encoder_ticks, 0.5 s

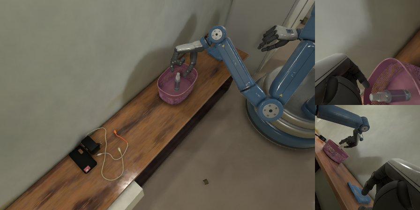R joints 3 26 -70 137 -10 -39 16, 317 202 88, 35 54 -77, 30 71 64, 12, tips 21 43 176, 31 90 178, 2 62 106, -14 57 94, -30 55 84. L joints -25 34 50 128 10 -92 -2, 332 812 154, -31 48 -82, -83 -56 -2, 32, tips 21 -30 177, 22 -104 178, 9 -62 105, -14 -57 94, -30 -55 85. Torso joints 16. Camera -334 1273 1038, 49 -24 -84, -45 -89 -1
2084,2339,1257,3604,1932,1605,2236,12,21,43,176,31,90,178,2,62,106,-14,57,94,-30,55,84,1758,2438,2616,3499,2162,1006,2030,32,21,-30,177,22,-104,178,9,-62,105,-14,-57,94,-30,-55,85,16

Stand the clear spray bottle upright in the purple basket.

2084,2339,1257,3604,1932,1605,2236,12,21,43,176,30,90,178,1,62,105,-15,57,94,-30,56,84,1745,2454,2732,3541,2240,939,1971,32,21,-29,176,22,-104,178,9,-62,105,-15,-57,94,-30,-55,85,16
